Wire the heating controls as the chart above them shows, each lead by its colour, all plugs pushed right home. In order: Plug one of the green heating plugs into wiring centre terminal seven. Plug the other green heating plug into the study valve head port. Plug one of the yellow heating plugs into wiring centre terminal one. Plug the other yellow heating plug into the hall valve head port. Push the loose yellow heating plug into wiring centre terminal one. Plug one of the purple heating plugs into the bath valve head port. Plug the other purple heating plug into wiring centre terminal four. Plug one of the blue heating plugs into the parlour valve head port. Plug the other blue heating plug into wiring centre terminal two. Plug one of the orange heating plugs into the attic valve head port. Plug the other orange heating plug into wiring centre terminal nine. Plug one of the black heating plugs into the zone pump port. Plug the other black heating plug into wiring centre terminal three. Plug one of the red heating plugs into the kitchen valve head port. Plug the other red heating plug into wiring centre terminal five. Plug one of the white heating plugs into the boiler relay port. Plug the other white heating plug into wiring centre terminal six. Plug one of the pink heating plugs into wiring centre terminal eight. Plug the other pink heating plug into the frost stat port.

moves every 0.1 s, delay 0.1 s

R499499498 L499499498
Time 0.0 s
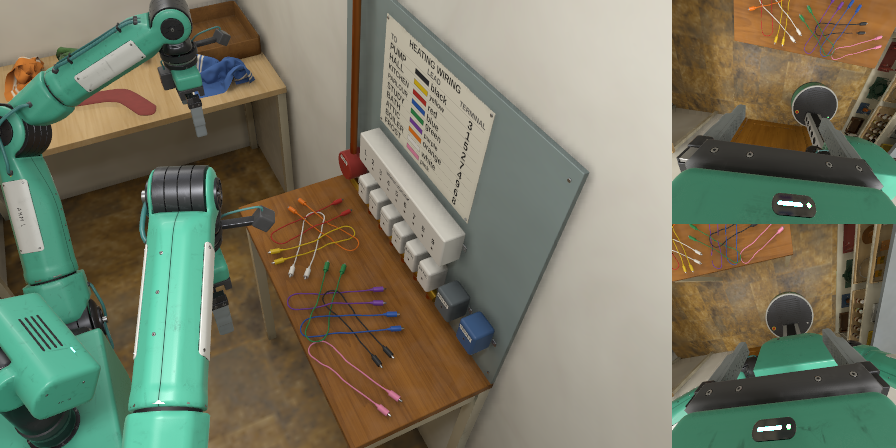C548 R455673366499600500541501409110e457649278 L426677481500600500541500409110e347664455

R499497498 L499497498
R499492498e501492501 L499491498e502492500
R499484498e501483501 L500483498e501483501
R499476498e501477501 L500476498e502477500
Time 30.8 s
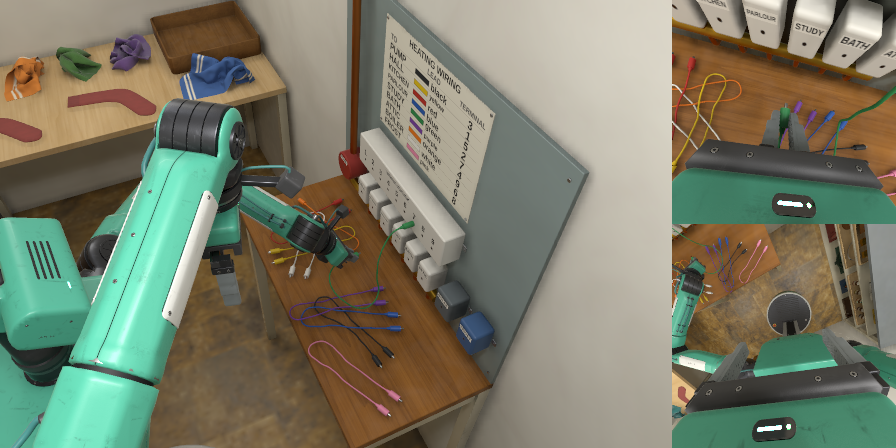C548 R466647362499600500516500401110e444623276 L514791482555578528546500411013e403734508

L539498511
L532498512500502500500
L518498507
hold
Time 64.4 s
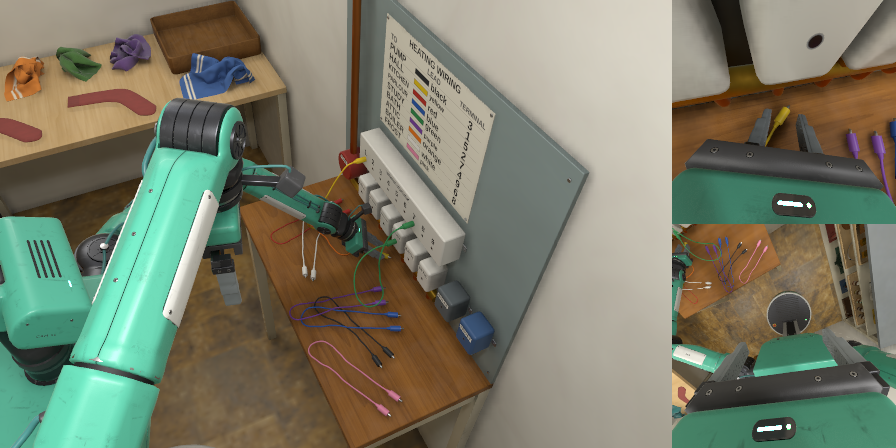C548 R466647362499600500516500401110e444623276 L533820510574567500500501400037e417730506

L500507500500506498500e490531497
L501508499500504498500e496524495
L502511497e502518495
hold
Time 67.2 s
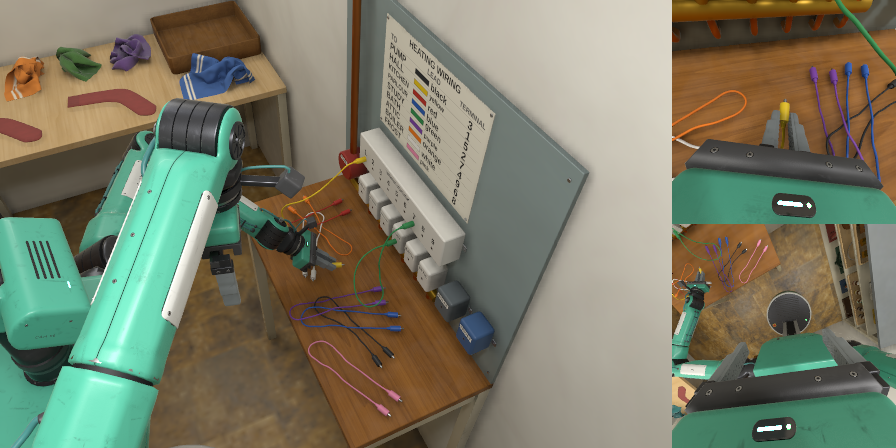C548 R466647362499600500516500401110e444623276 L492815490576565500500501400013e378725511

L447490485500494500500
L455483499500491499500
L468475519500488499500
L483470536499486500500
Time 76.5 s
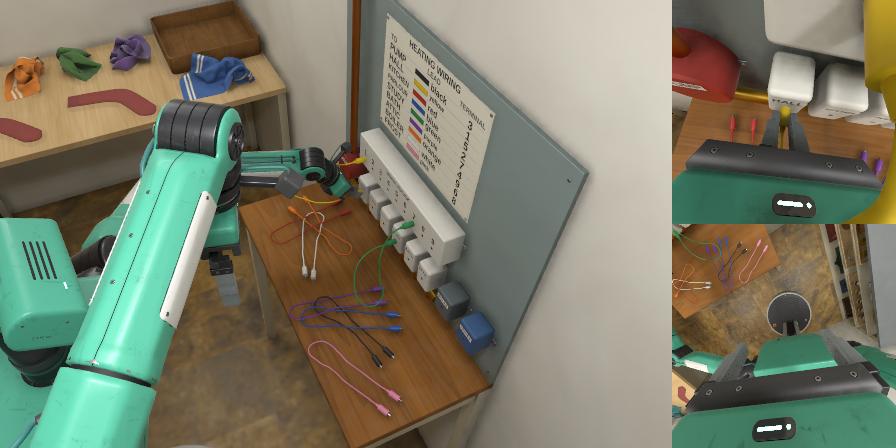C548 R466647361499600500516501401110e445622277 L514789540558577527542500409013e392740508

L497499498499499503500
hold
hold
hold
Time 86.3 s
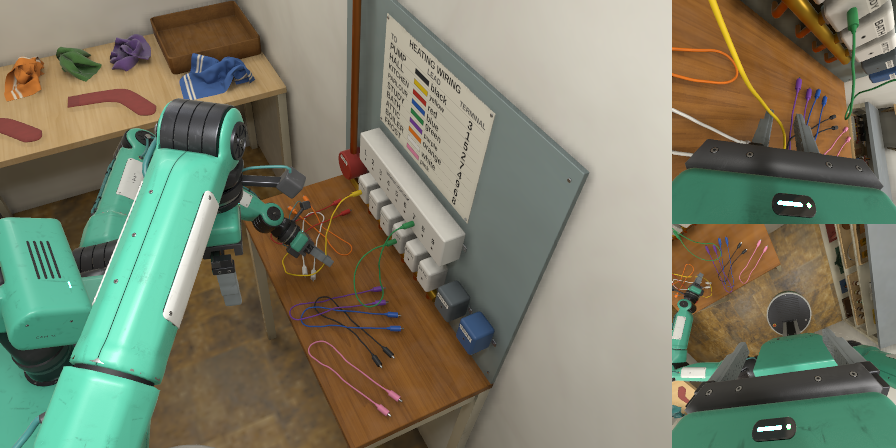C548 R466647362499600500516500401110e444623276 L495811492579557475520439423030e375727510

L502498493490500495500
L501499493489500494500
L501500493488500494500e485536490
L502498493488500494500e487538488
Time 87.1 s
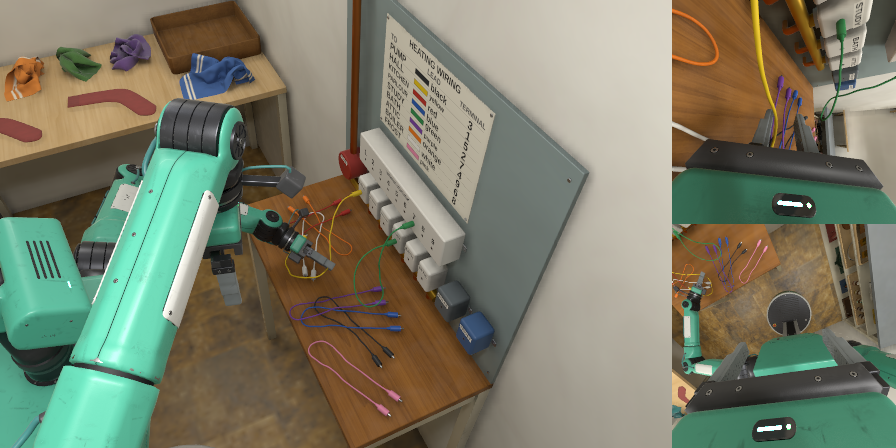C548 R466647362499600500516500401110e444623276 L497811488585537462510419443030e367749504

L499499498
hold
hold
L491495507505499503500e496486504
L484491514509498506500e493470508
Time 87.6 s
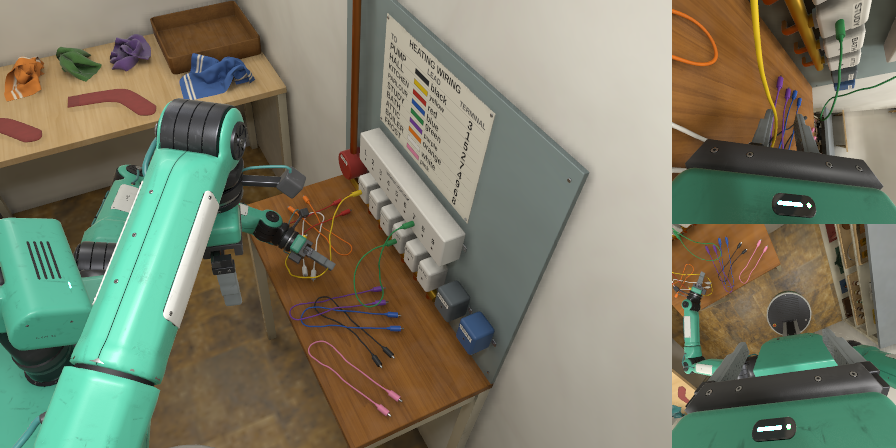C548 R466647362499600500516500401110e444623276 L497811487585537462510419443030e367749504

L481488517510497507500e493462509
L481490515510497507500e495462508
L484492513508498506500
L487494510507498505500
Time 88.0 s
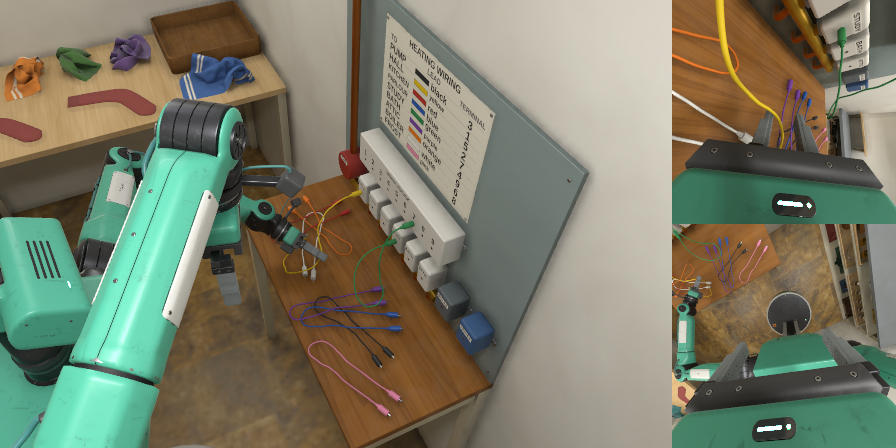C548 R466647362499600500516500401110e444623276 L489807494581551472520430432030e364731507

L489495509506498505500
L488496508507498505500e497484501
L487497508507498505500e492491499
L487496508506498505500e489496498
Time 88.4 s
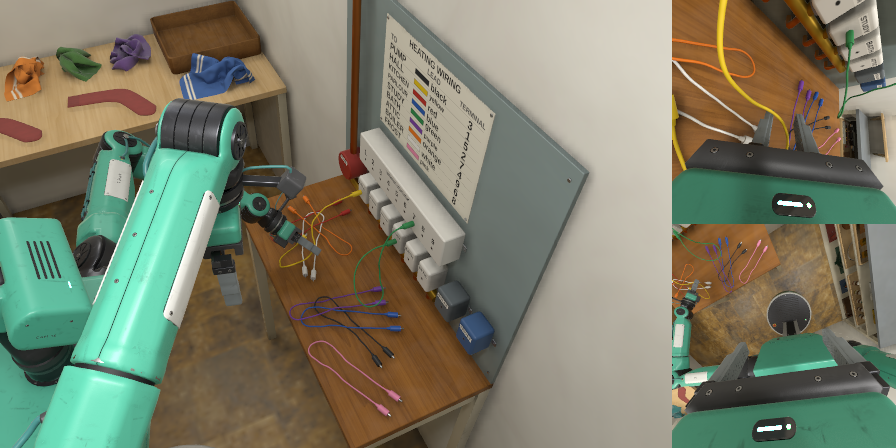C548 R466647362499600500516500401110e445622276 L485806499578559479527438426030e362724508

L487498509507497506500e486504496
L485498512509496507500e482508494
L484497514510495508500e483506494
L482498515510494508500e485506494
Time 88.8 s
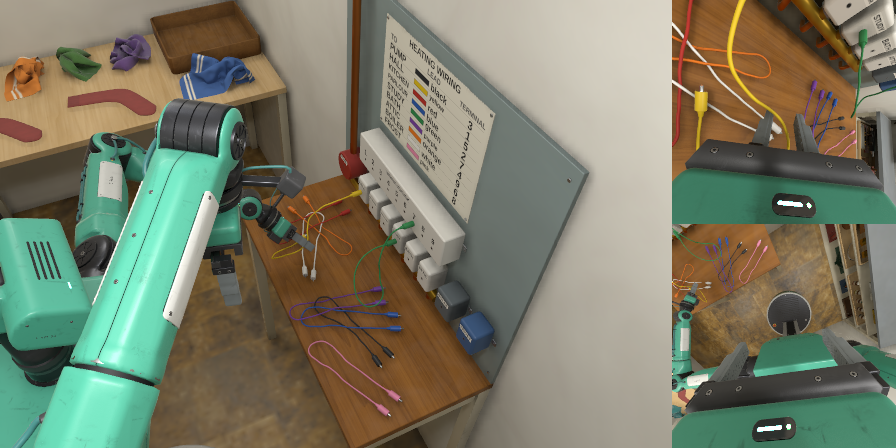C548 R466647362499600500516500401110e444623276 L479805503573567489535449422030e355726506

L481498516512493509500e483513492
L483498516512492509500e486517492
L486498516512492508500e490518493
L490499514511494507500e495519494
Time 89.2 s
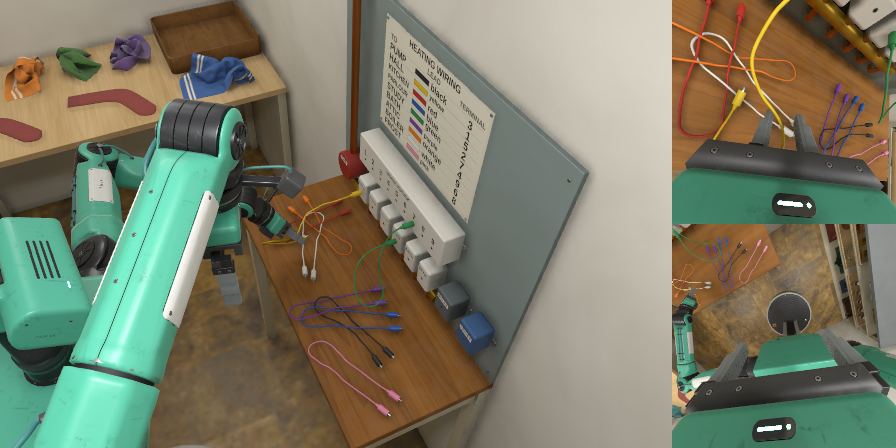C548 R466647362499600500516500401110e445623276 L472805510565576507548467419030e349733502

L492501512510495506500e498519495
L494503511510495506500e501519496
L494507510510495505500e504519496
L495510509509495505500e505517497
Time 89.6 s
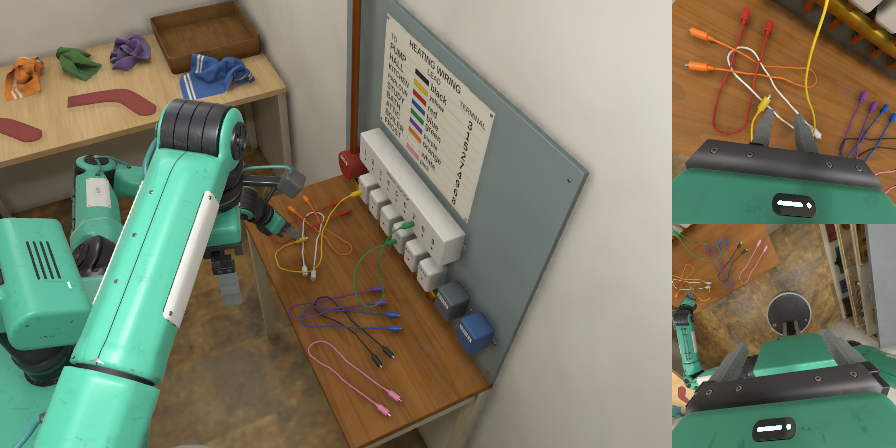C548 R466647362499600500516500401110e445623277 L470806515556579524557484419030e348741500

L495513508508495505500e508508501
L496514507508496504500
L497515506508496503500
L498511504506497502500
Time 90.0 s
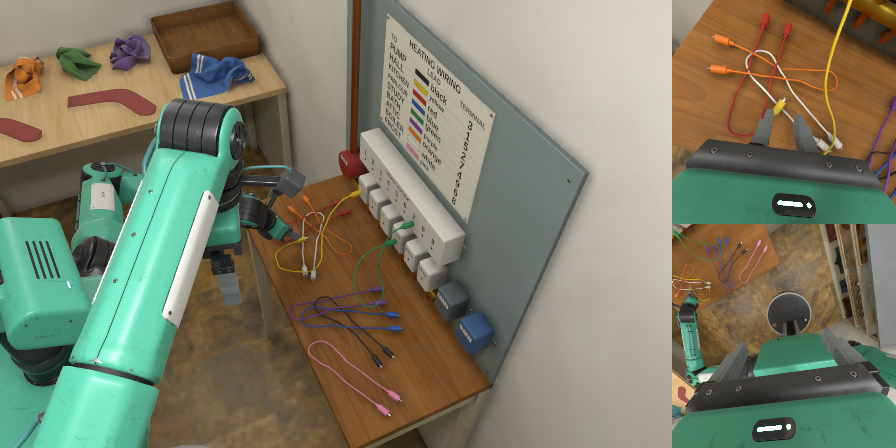C548 R466647362499600500516500401110e445623276 L468811519550579535562495422030e351743500

L499504501
hold
hold
hold
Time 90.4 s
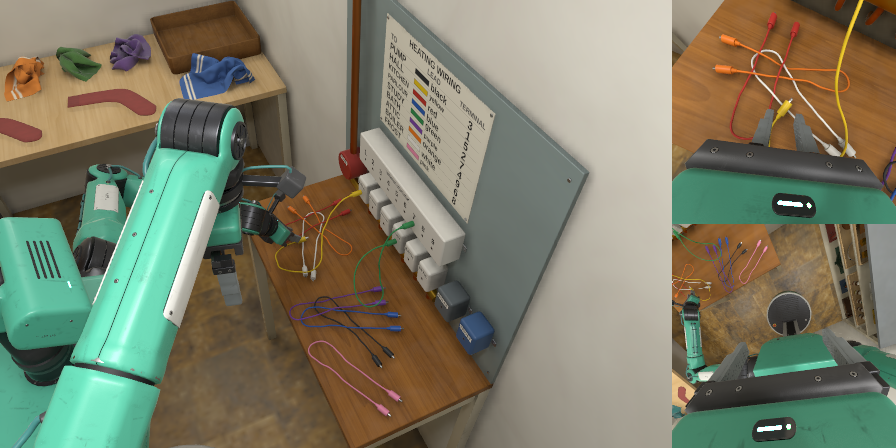C548 R466647362499600500516500401110e445623276 L468814520548578541564500423030e352745500

hold
hold
hold
hold
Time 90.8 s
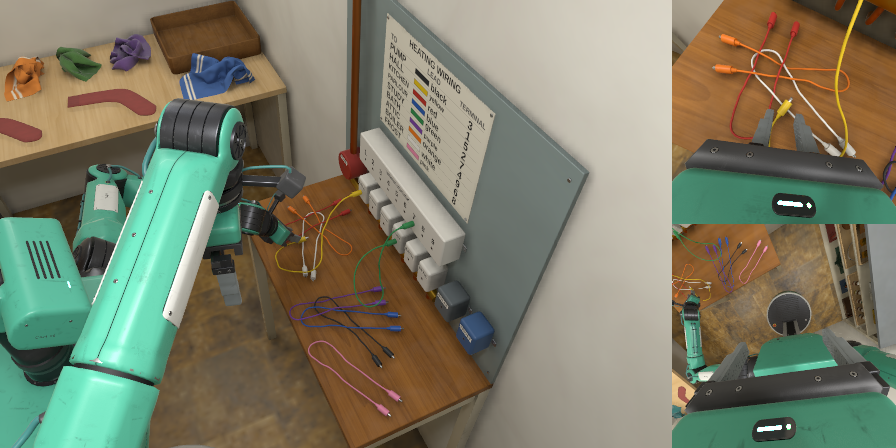C548 R466647362499600500516500401110e445623276 L468815520548578540564500423030e352745500

hold
hold
L500500500501505499494
L500501501502510496500
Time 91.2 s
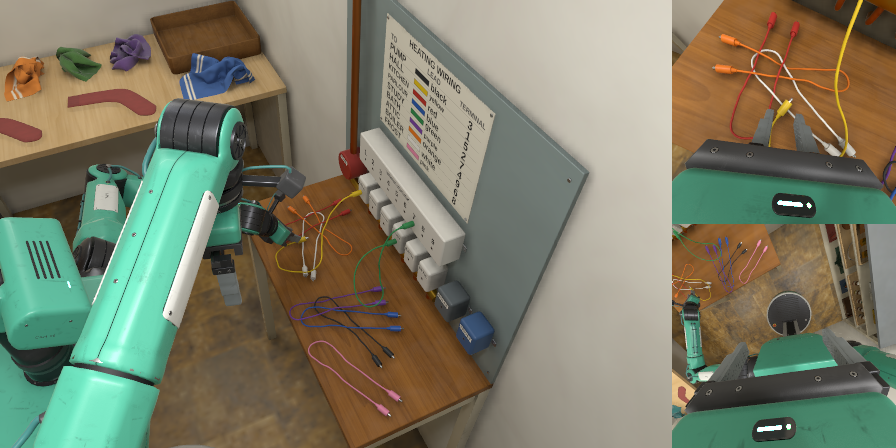C548 R466647362499600500516500401110e445623276 L468814520548578540564500423029e352745500

L500502502504513494500
L501502502504514494500
L502502502504515493500
L502502502504516493500
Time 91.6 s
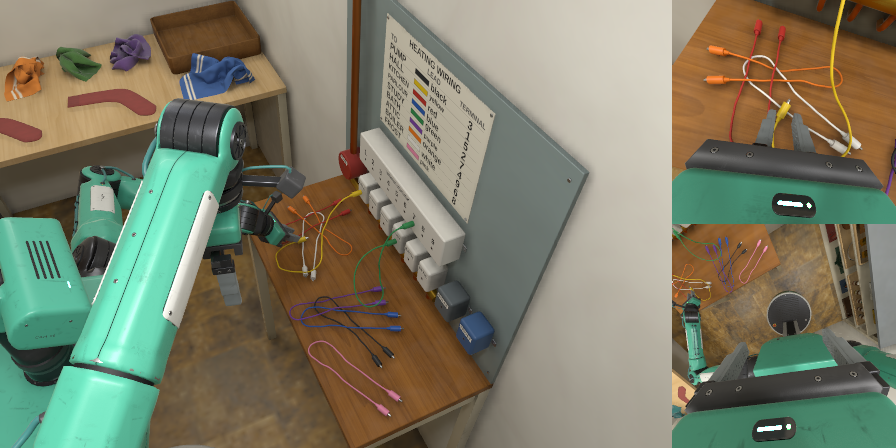C548 R466647362499600500516500401110e445623276 L468816521559573535550500414024e348744499

L502502502504516493500
L502501503503516493500
L502502502502516493500
L502503502502515493500
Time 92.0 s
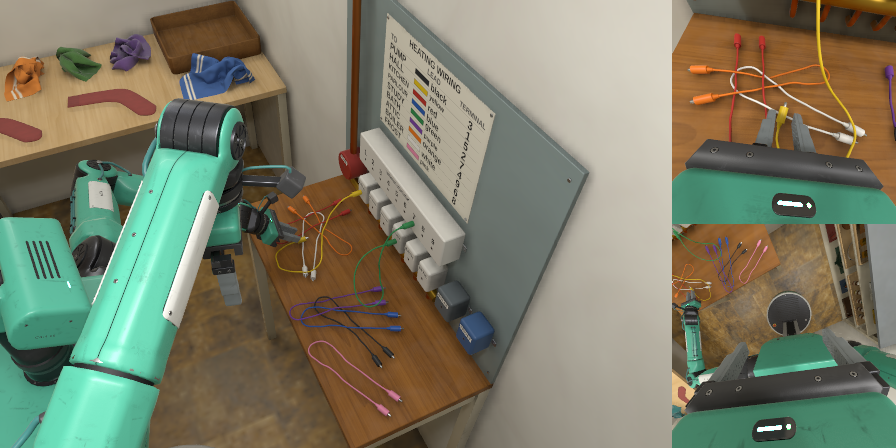C548 R466647362499600500516500401110e445623276 L470817522573565523529501404024e347739500

L502506501501512494500
L502508501501509495500
L502510500500505497500
L502511499500502499500
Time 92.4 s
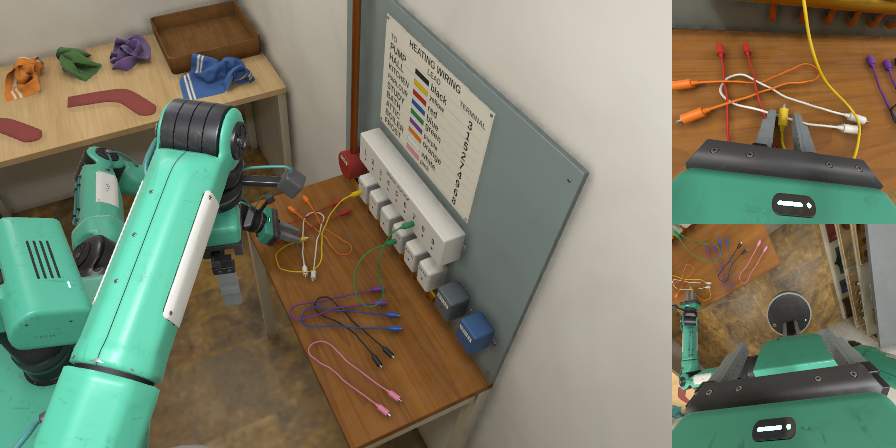C548 R466647362499600500516500401110e445623276 L471820523581558510512501401024e352734503

L501507499
hold
L499499499
L498499499500500500475
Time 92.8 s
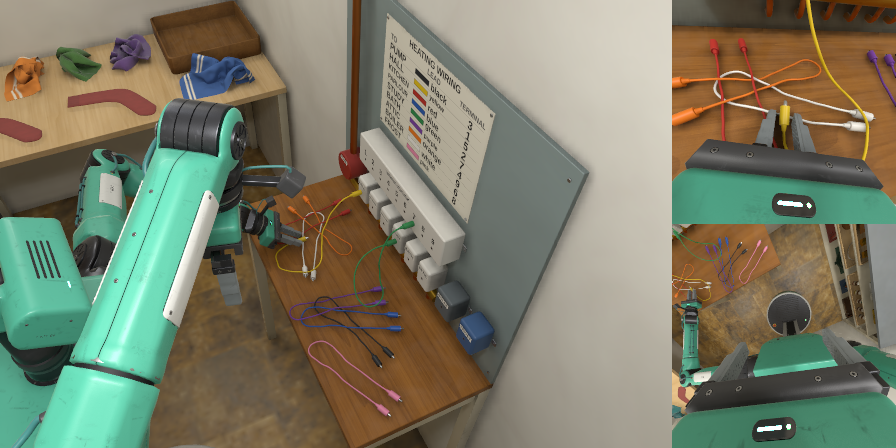C548 R466647362499600500516500401110e445623276 L472823524582557509510501401024e354736503

L499499499
hold
hold
hold
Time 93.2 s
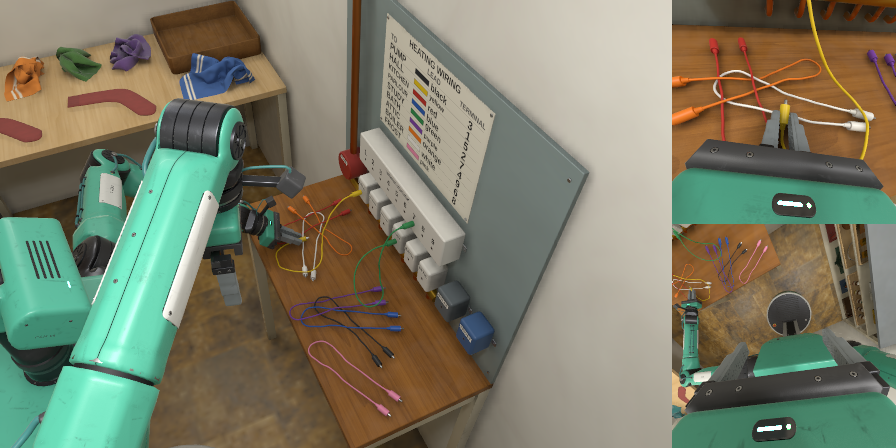C548 R466647362499600500516500401110e445623276 L472824524582557509510501401013e354736503

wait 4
Le503496502
hold
Le505494503
hold
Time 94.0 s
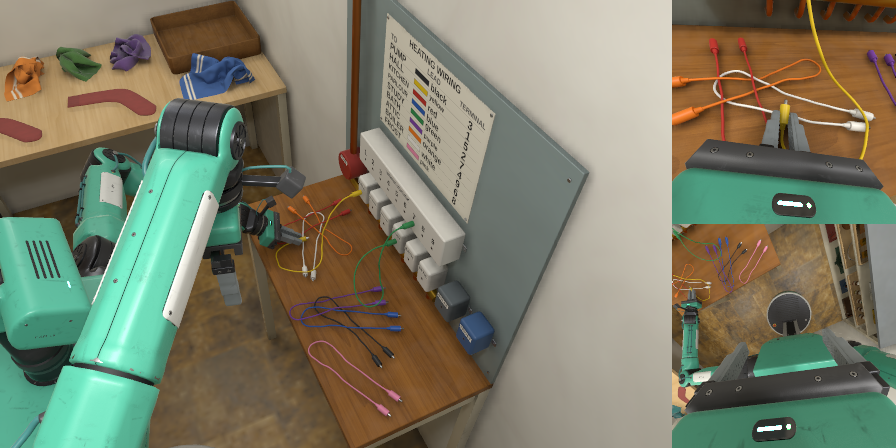C548 R466647362499600500516500401110e445623276 L472824524582557509510501401013e355735504

L499498498e507492504
L499489498e504487504
L499474499e498480503
L498466499500499500500
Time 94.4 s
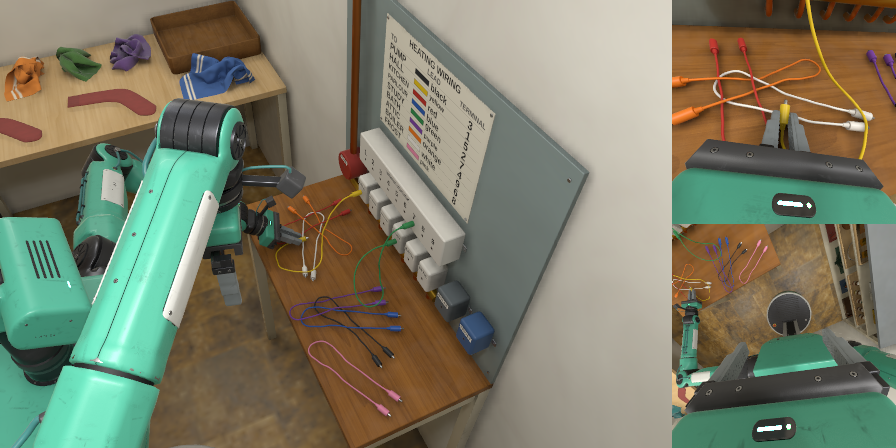C548 R466647362499600500516500401110e445623276 L471821524582557509510501401013e354730505

L498465497e477502490
L498467496500498500500e470520484
L499468495499498500500e472529481
L502462495499496502500e476538478
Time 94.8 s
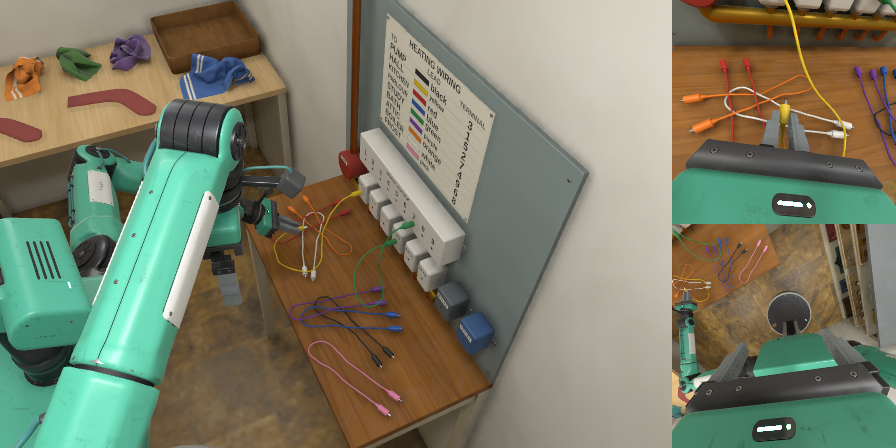C548 R466647362499600500516500401110e444623276 L471807523581558511512501401013e343736499

L505453495499494504500e486542479
L509447497499492508500e502530491
L512448499498492511500
L517451500497492513500
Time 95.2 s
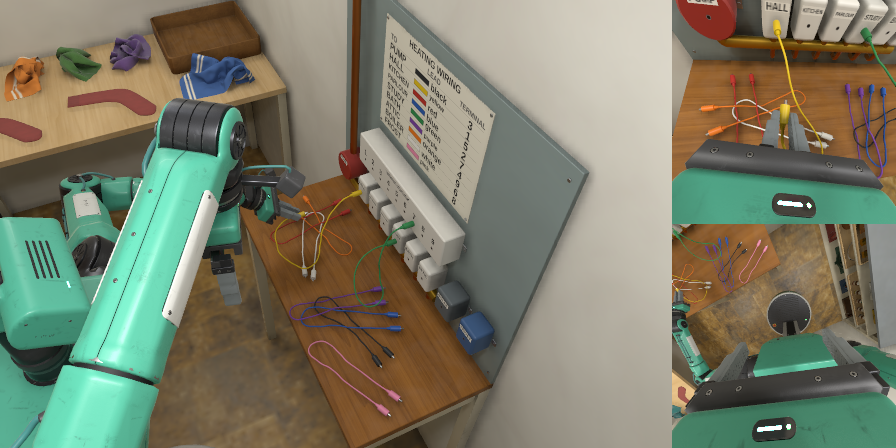C548 R466647362499600500516500401110e445623276 L473791522577562516520500402013e340748493

L520452500496491514500
L523453500496491515500
L525455502496491514500
L529461505496492512500
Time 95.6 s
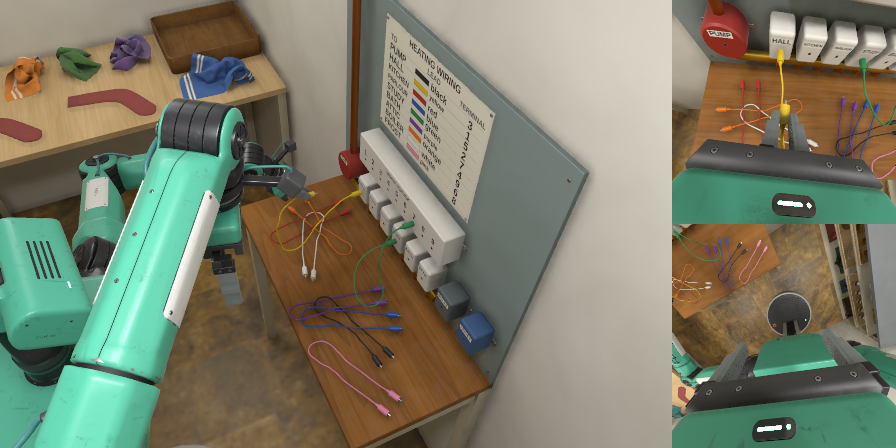C548 R466647362499600500516500401110e445623277 L482769522558579521533500406013e360731506

L533466508496494510500
L536476512497496507500
L538483515498497505500
L536491516
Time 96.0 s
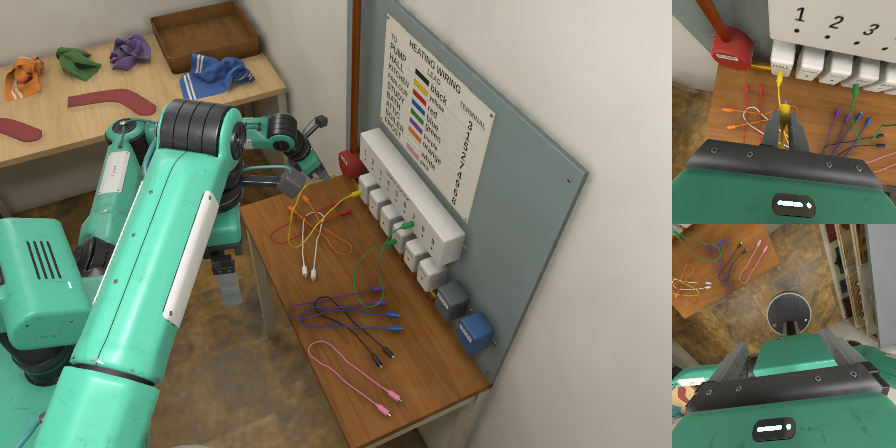C548 R466647362499600500516500401110e444623276 L495758526546586520540500408013e376714511

L532495514e537473498
L519498509
L506499502
hold
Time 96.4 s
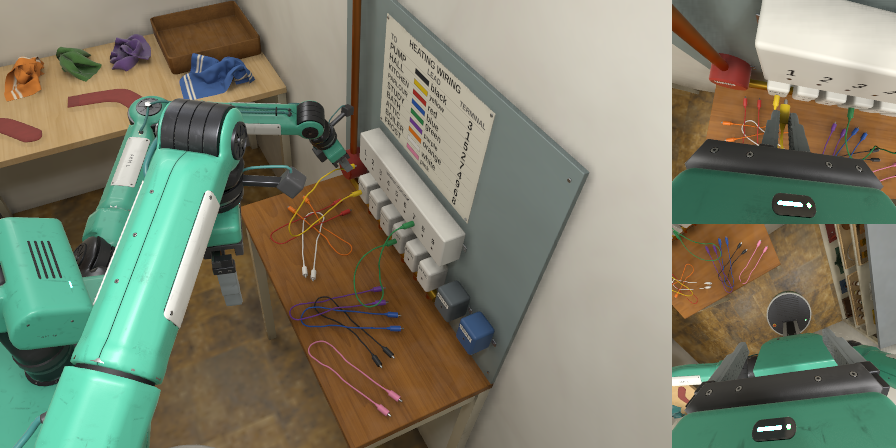C548 R466647362499600500516500401110e444623276 L508756532544588520542500409013e391702511

L498498499
hold
hold
hold
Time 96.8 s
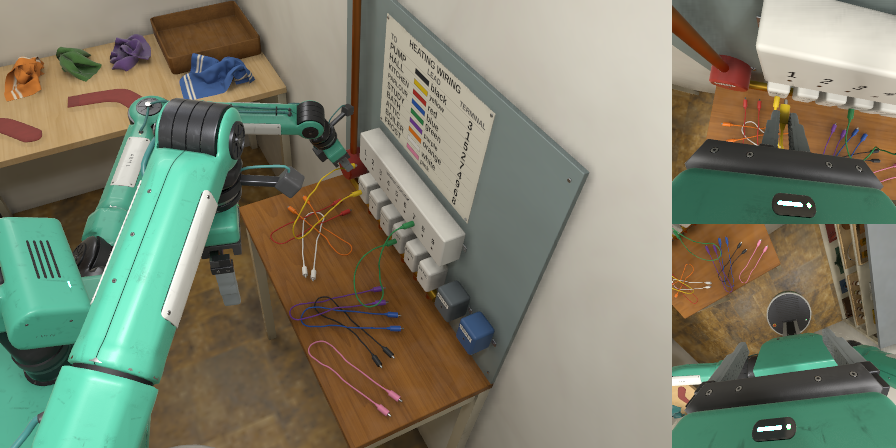C548 R466647362499600500516500401110e444623276 L508756532544587520541500409013e391702511

hold
hold
L505495502502500496500
L511492506503500493500
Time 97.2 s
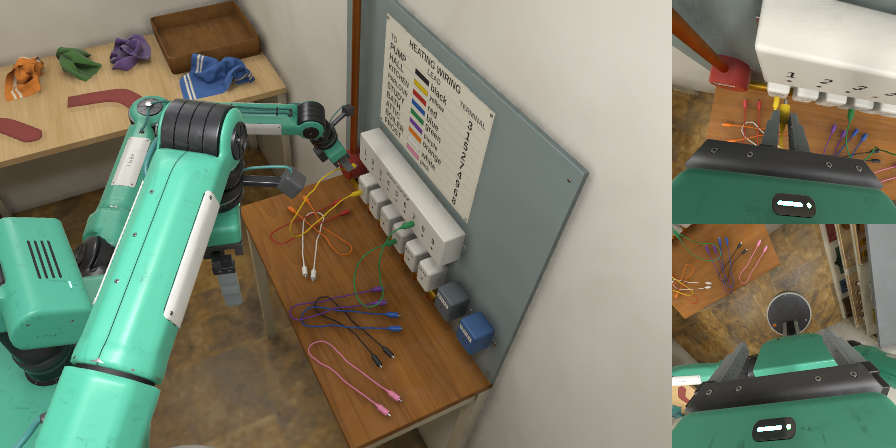C548 R466647362499600500516500401110e444623276 L508756532544587521541500409013e391702511

L513493506503500494500
L511496505
L510497504501500498500e513491498
L509498504e513488497
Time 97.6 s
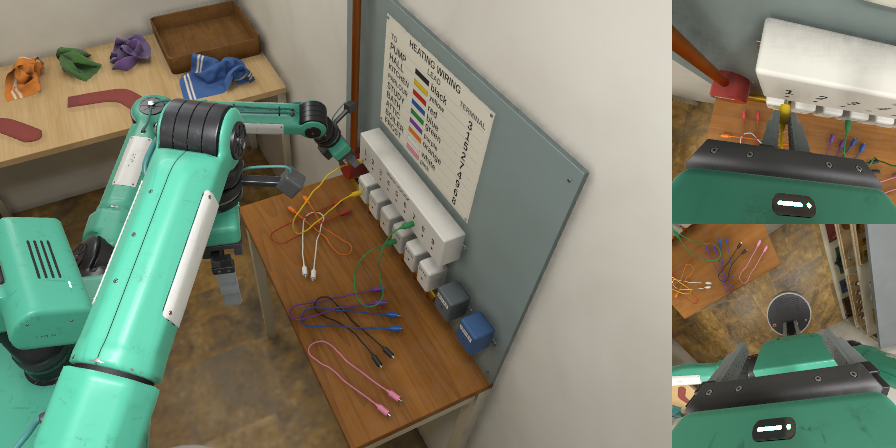C548 R466647362499600500516500401110e444623276 L513754535550583523541500409014e393700510

L511497505
L514498507
L514500507503500495500
L513503506504500493500
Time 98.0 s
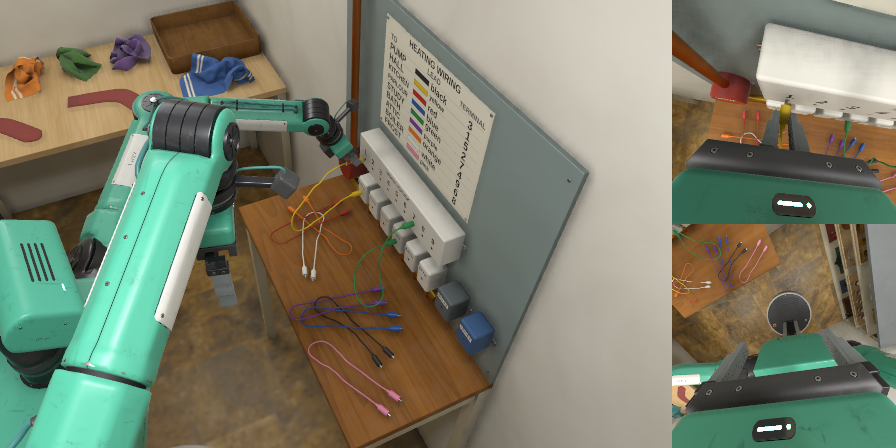C548 R465646361500600501516501401110e445623277 L514754535549584522541500409014e396697509

hold
hold
hold
hold
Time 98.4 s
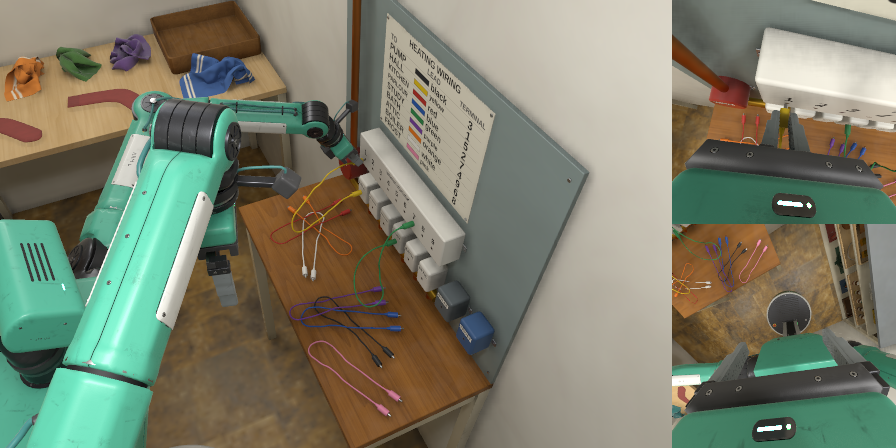C548 R465647361500600500516500401110e445623277 L515754535552582524541500409014e395698510

L510501504502500496500
L510501504502500495500
L510502504502500495500
L510500504501500498500
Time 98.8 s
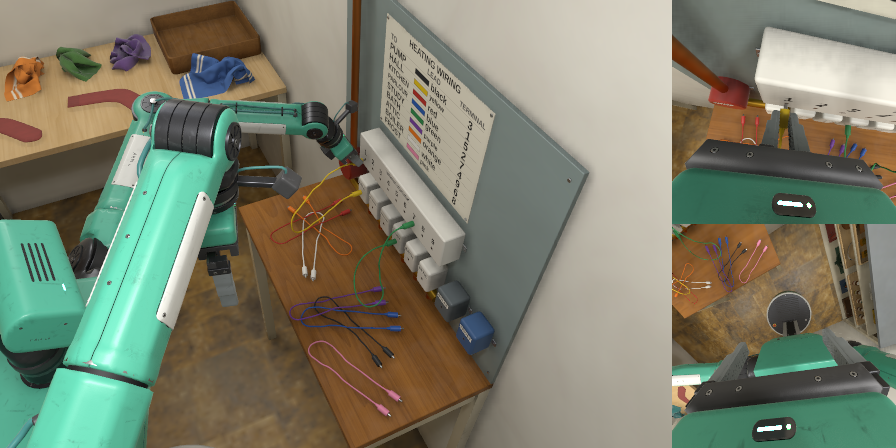C548 R465647361500600500516501401110e445623277 L515755535554581524541500409014e395699510

L510497504499500502500
L509495503498500505500
L509494503499499504500
L509496503502499498500
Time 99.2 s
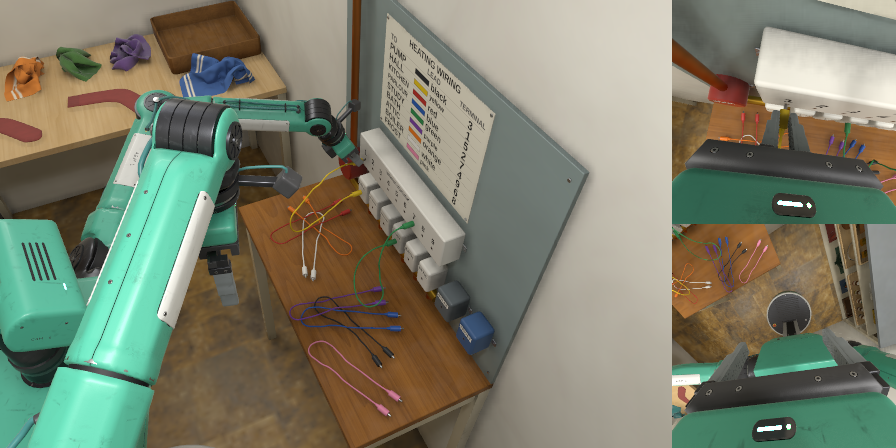C548 R465647362500600500516500401110e445623277 L515754536548585521541500409014e398696509

L509499503504500493500
L508501503503500492500
hold
hold
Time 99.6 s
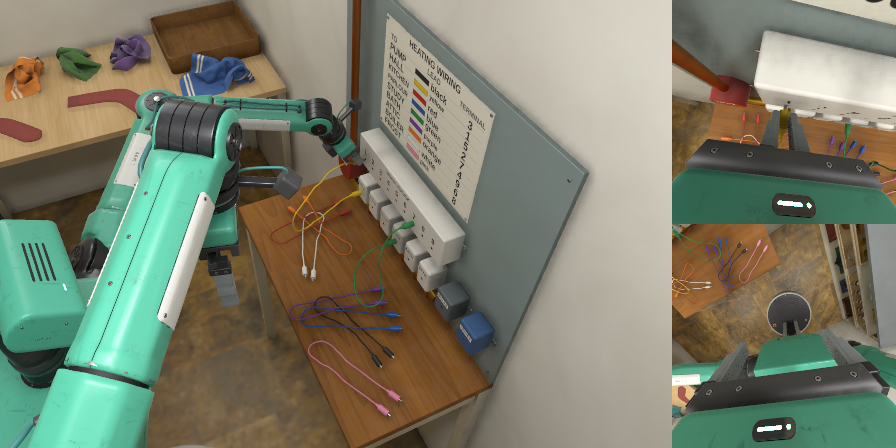C548 R465647361500600500516500401110e445623277 L515754536550583523542500409013e397697509

hold
hold
L505500502501500498500
L503499501501500499500
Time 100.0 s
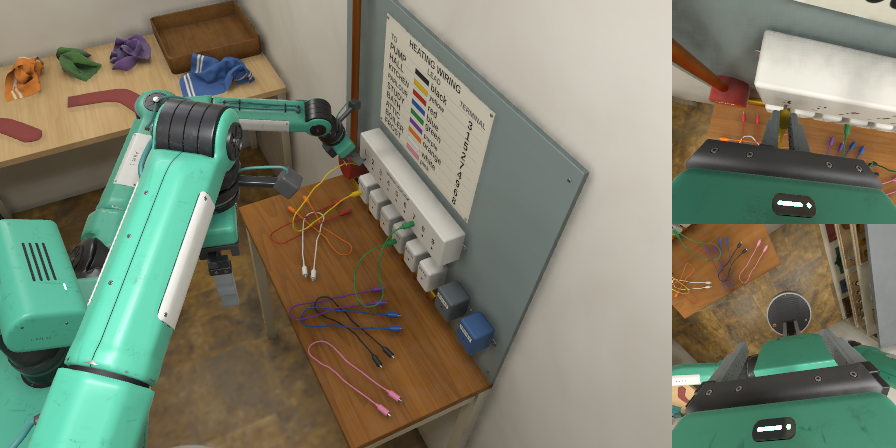C548 R465647361500600500516501401110e445623277 L515754536550584523542500409013e397697509

L500499499500500500500
L498499498500500501500
L498499498
hold
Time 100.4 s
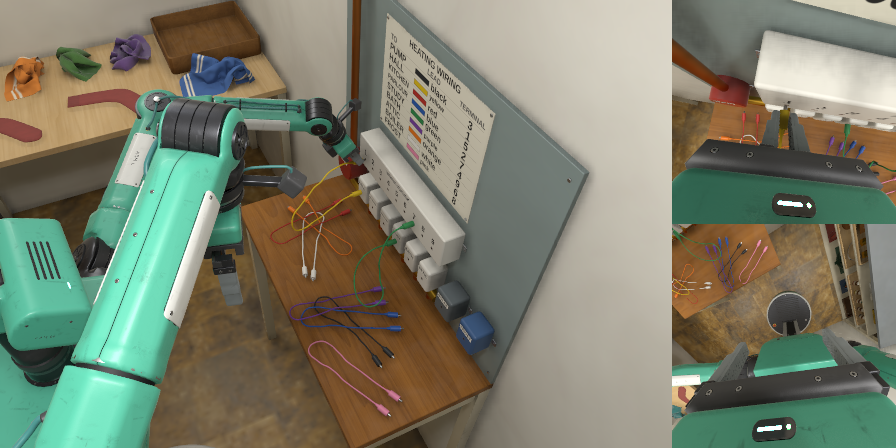C548 R466647362499600500516500401110e445623277 L515754536549584523542501409013e396697509

hold
L498498498
hold
hold
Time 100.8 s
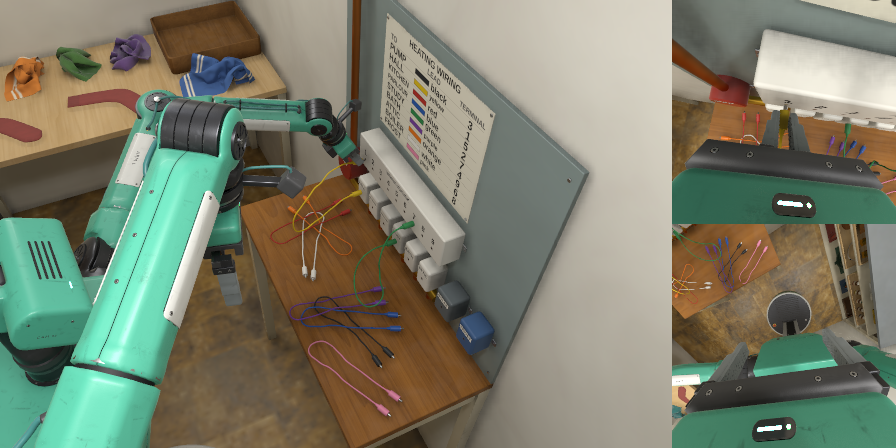C548 R466647362499600500516500401110e444623276 L515754536549584523541500409013e396697509

hold
hold
L494499496
L489499494
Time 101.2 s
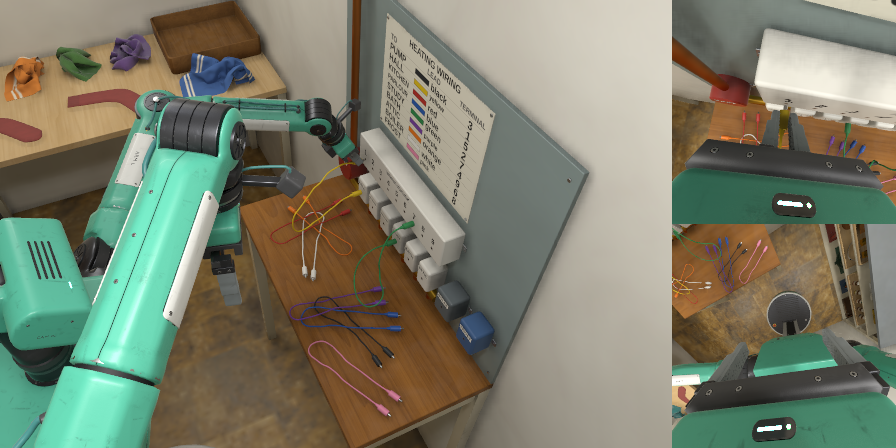C548 R466647362499600500516500401110e444623276 L514754535549584523542500409013e395697510

L486499492
L485498491
L485499488500500499500
L486500488500500498500
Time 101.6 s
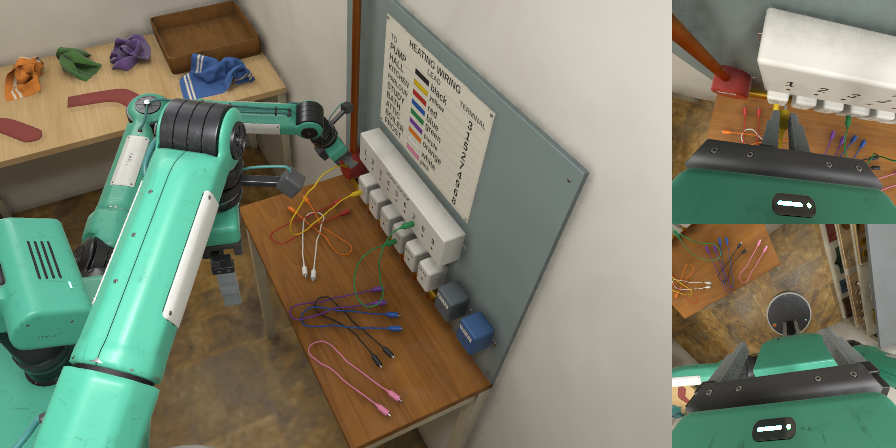C548 R466647362499600500516500401110e444623276 L508754532549584523542500409013e388701511

L495500493
L505499500
L507499501
L504499500501500500500
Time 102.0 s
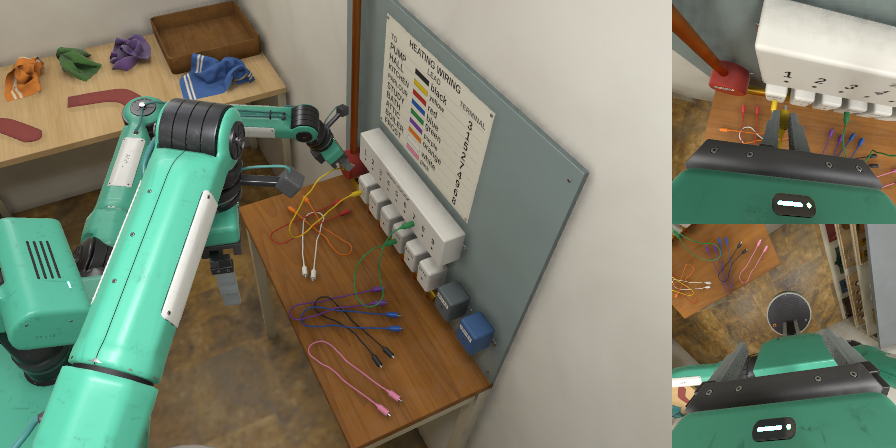C548 R466647362499600500516500401110e444623276 L509755531550583523541500409013e388702511

hold
hold
hold
hold
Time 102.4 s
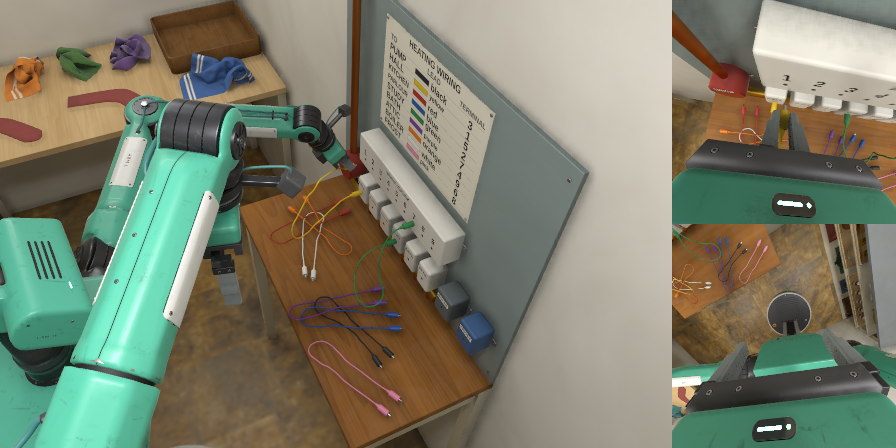C548 R466647362499600500516500401110e444623276 L509755531551583523542500409013e388701511

L504497503501500498500
L509495507501500497500
L510495509
L510496508501500498500
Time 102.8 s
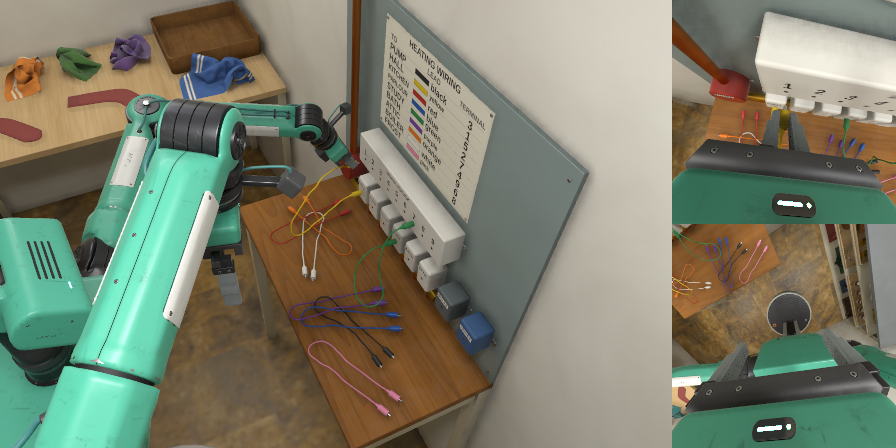C548 R466647362499600500516500401110e444623276 L512754533552582524541500409013e389701510

L509497505
L507498503
L507498502
L507498502
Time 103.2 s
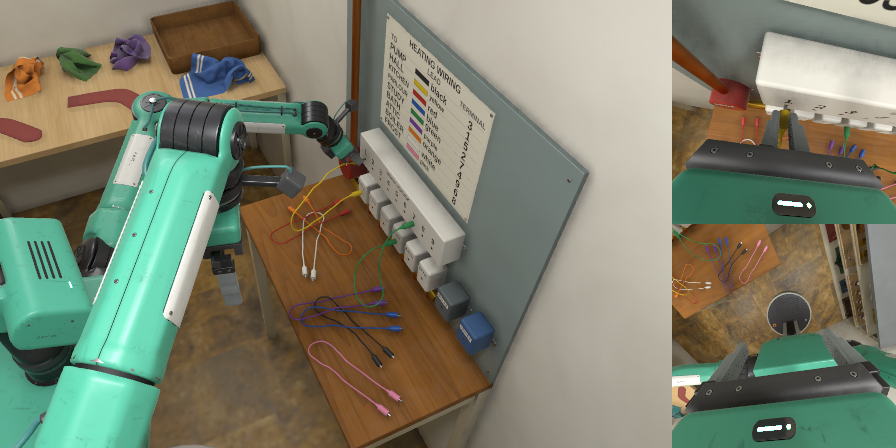C548 R466647362499600500516500401110e444623276 L516753536553581524541500409014e394698510

L508498504
L509498505501500499500
L508500505502500496500
L507501504503500494500
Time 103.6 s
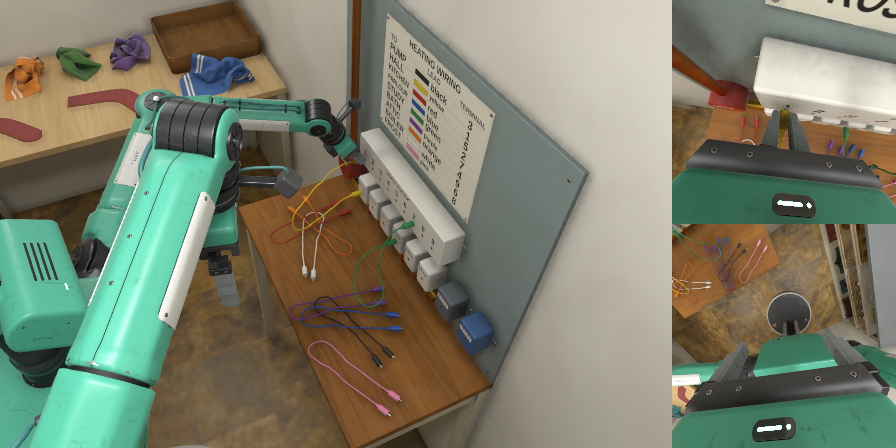C548 R465647361500600500516501401110e444623277 L517753536553582523541500409014e397696509

L504501503503500495500
hold
hold
hold
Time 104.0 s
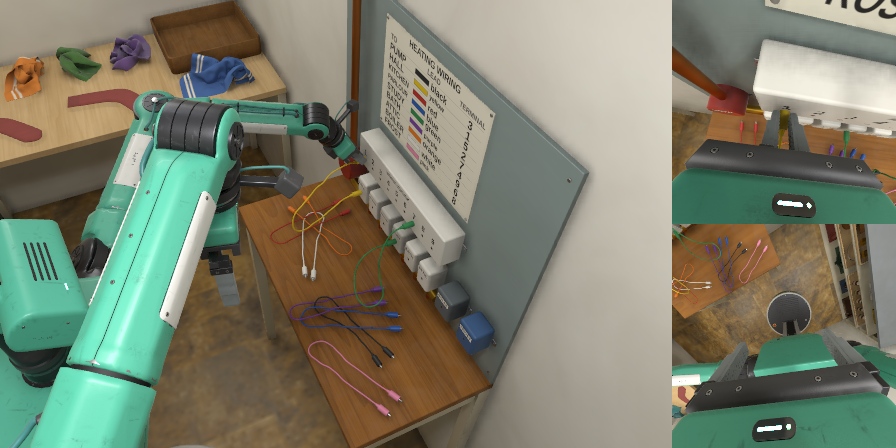C548 R466647362499600500516500401110e445623277 L517754536556579525541500409013e395697509

L502499501
L500499500500500500510
L500499499500500500507
L500499499
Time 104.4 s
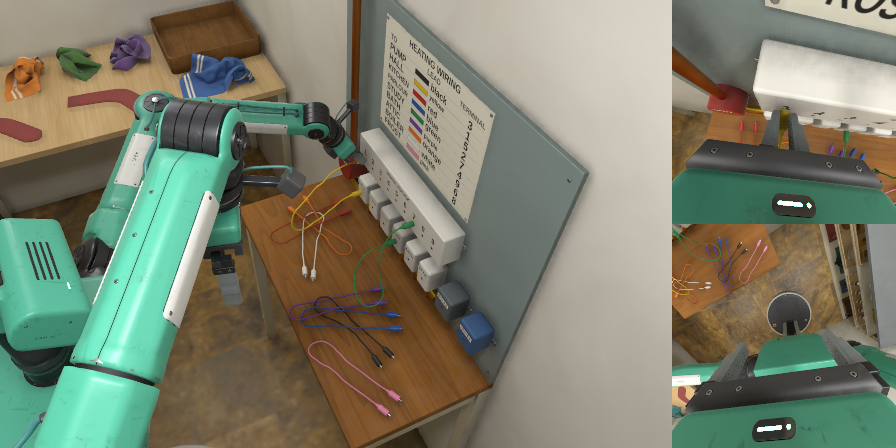C548 R466647362499600500516500401110e445623277 L518754537556579525541500409023e395697510

hold
L498498498
L494498496
L491498495
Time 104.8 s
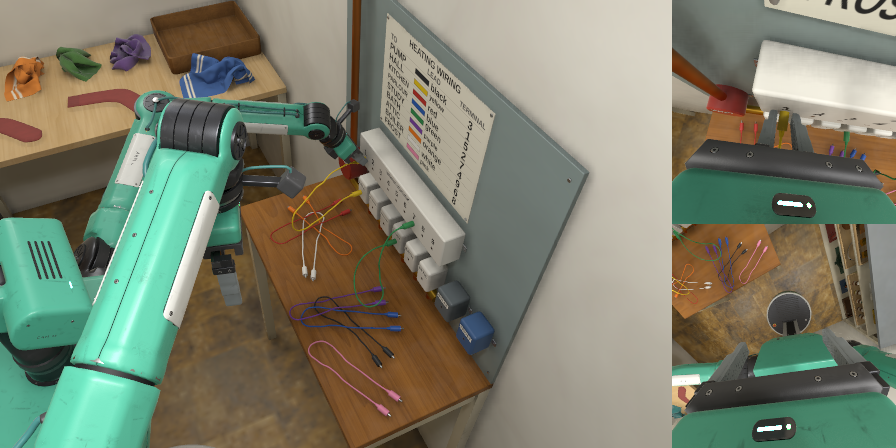C548 R466647362499600500516500401110e444623276 L517754536556579525541500409020e394698510

L493499496
hold
L499499498
L499498498500500500479
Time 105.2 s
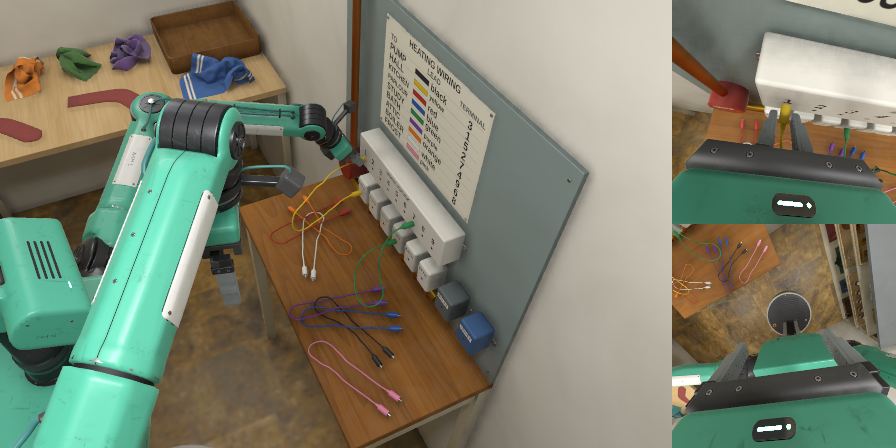C548 R466647362499600500516500401110e444623276 L516754536556579525541500409020e392699510

hold
hold
hold
L499498499
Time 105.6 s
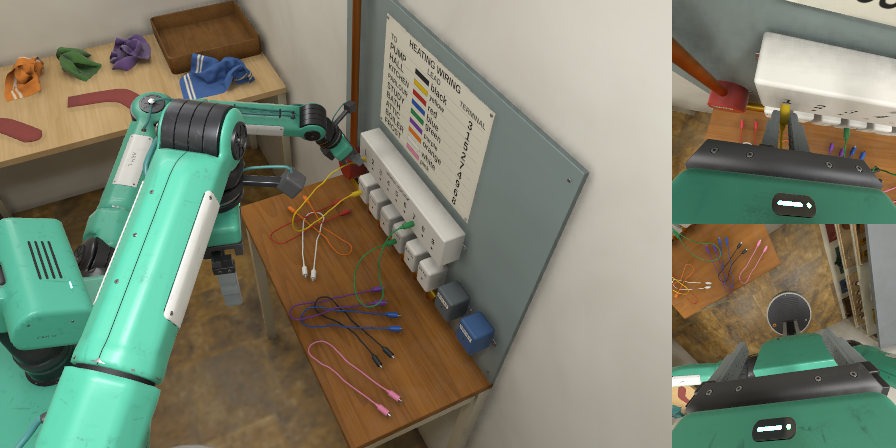C548 R466647362499600500516500401110e444623276 L516754536556579525541500409013e392699510

L501498500
L503498501
L506498502
L507498504
L507499504
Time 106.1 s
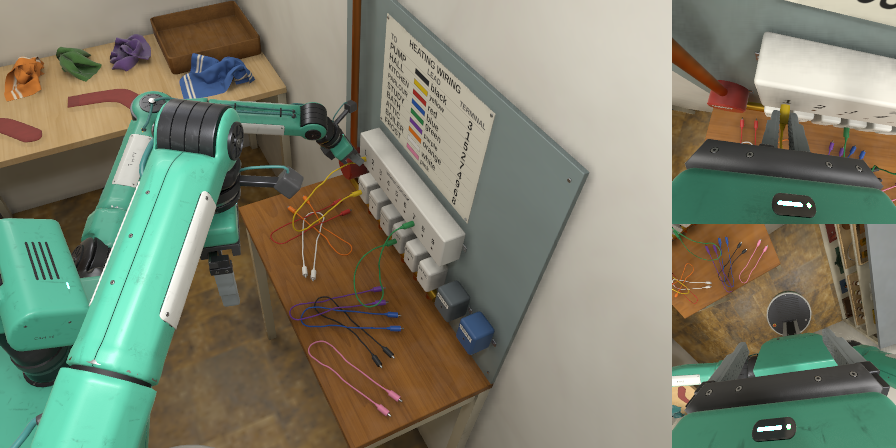C548 R465647361499600500516501401110e444623276 L516754536555580525541500409013e394698510

L507499504
hold
hold
L504498502501500499500
